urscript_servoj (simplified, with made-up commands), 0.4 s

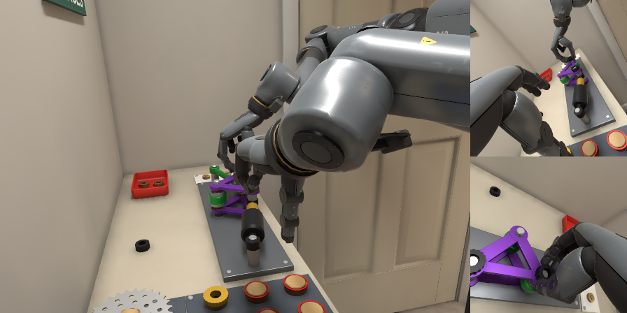R joints 51 81 -72 134 37 -71 93, 514 -212 108, -3 2 -100, 97 -25 -4, 21, tips 17 26 124, 25 63 124, 6 63 124, -14 43 56. L joints 31 76 -28 118 117 -50 -43, 517 149 183, 8 -32 -94, -25 91 -33, 96, tips 17 13 122, 29 -106 123, 6 -108 124, -13 -40 67. Torso joints 656. Base. Camera 602 582 395, -10 -95 -31, -99 12 -5
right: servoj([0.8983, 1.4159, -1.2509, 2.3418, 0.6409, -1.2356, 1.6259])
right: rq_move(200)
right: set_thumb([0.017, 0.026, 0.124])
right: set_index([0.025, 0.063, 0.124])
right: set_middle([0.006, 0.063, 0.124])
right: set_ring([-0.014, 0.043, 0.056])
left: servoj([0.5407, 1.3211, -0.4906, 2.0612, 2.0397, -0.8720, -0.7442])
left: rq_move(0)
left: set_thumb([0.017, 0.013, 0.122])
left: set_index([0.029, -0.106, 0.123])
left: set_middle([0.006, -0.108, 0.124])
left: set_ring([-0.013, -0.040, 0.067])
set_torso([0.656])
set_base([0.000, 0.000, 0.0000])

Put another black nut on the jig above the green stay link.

right: servoj([0.8974, 1.4139, -1.2516, 2.3392, 0.6402, -1.2347, 1.6262])
right: rq_move(178)
right: set_thumb([0.017, 0.022, 0.124])
right: set_index([0.025, 0.068, 0.125])
right: set_middle([0.006, 0.066, 0.125])
right: set_ring([-0.013, 0.043, 0.056])
left: set_index([0.029, -0.106, 0.124])
left: set_middle([0.006, -0.107, 0.124])
left: set_ring([-0.013, -0.040, 0.066])
set_base([0.000, 0.000, -0.0001])
